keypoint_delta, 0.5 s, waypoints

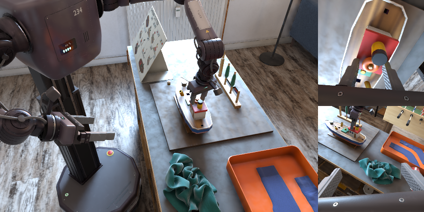R -171 543 479, 74 52 44, 63 -28 -72, 110. L 161 774 841, -8 99 15, -89 0 -45, 42. Base. Camera 945, -1 69 72, 100 1 0

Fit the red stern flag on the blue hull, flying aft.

R500500500 L508467502513501504482501493 B500500500
